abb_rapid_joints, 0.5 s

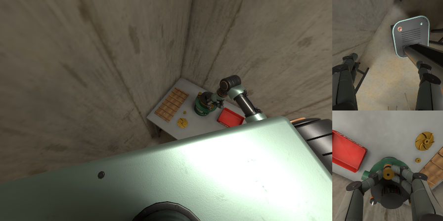R joints -6 39 105 38 -95 -66, 390 -408 196, 0 -1 -100, 25 97 0, 15, tips 0 -17 145, 12 15 146, -12 15 146. L joints -58 10 116 6 -58 80, 70 275 53, 0 0 -100, -27 -96 0, 126, tips 0 75 146, 12 -74 147, -12 -74 147. Torso joints 907. Base. Camera 111 -15 867, 42 -10 -90, -23 -97 0
T_ROB_R: MoveAbsJ [-6.2,38.8,104.7,38.3,-95.2,-66.1], vmax, fine, tool0;
T_ROB_R: g_MoveTo 15.0;
T_ROB_R: Set_thumb [0.0,-16.8,145.0];
T_ROB_R: Set_index [11.5,15.5,146.5];
T_ROB_R: Set_middle [-11.5,15.0,146.0];
T_ROB_L: MoveAbsJ [-57.7,10.1,115.5,6.3,-57.6,79.6], vmax, fine, tool0;
T_ROB_L: g_MoveTo 126.1;
T_ROB_L: Set_thumb [0.0,75.0,145.5];
T_ROB_L: Set_index [11.5,-73.6,146.7];
T_ROB_L: Set_middle [-11.5,-73.9,146.8];
Set_torso [906.5];
Set_base [0.0,0.0,0.0];

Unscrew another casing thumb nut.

T_ROB_R: MoveAbsJ [-5.8,38.7,104.4,38.8,-95.1,-132.5], vmax, fine, tool0;
T_ROB_R: g_MoveTo 0.0;
T_ROB_R: Set_thumb [0.0,-5.2,140.4];
T_ROB_R: Set_index [11.5,5.2,143.0];
T_ROB_R: Set_middle [-11.5,7.2,143.1];
T_ROB_L: Set_thumb [0.0,75.2,145.4];
T_ROB_L: Set_index [11.5,-74.1,146.5];
T_ROB_L: Set_middle [-11.5,-74.0,146.7];
